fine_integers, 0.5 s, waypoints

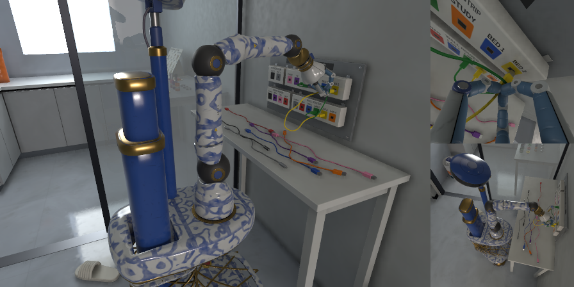R 559 39 226, 74 -5 -67, 13 -97 21, 1, tips 0 -10 133, 5 3 130, -8 6 133. Base. Camera -255 -726 443, 37 84 -39, 91 -41 -1
55866,3886,22569,27304,3129,12023,84,0,-963,13296,478,274,13003,-818,596,13325,0,0,0

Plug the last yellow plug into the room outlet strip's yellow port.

54891,3665,22569,27245,3167,11974,0,0,34,12601,-300,-126,12420,292,-191,12424,16,-17,1
